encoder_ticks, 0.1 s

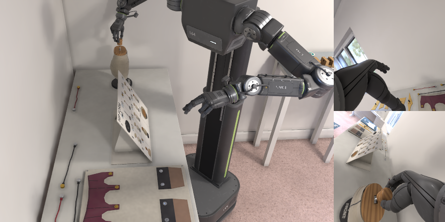R joints 90 132 -122 81 -40 56 82, 99 -624 305, 1 0 -100, 93 36 1, 26, tips 12 19 104, 20 59 105, 4 58 105, -8 36 47, -18 35 42. L joints -20 65 10 133 38 -27 41, 470 260 463, 50 -35 -79, -81 14 -57, 81, tips 13 10 103, 20 -89 104, 5 -89 105, -8 -33 56, -18 -33 50. Torso joints 925. Base. Camera 1168 784 1124, -58 -54 -60, -70 71 4
3072,3553,664,2973,1592,2684,2978,26,12,19,104,20,59,105,4,58,105,-8,36,47,-18,35,42,1818,2791,2165,3562,2485,1739,2511,81,13,10,103,20,-89,104,5,-89,105,-8,-33,56,-18,-33,50,925,0,0,2048

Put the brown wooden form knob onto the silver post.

3073,3553,661,2974,1592,2681,2977,12,13,38,99,18,48,102,4,50,102,-8,36,47,-18,35,42,1818,2791,2165,3562,2485,1739,2511,81,13,10,104,20,-89,104,5,-89,105,-9,-33,55,-17,-33,50,925,0,0,2048
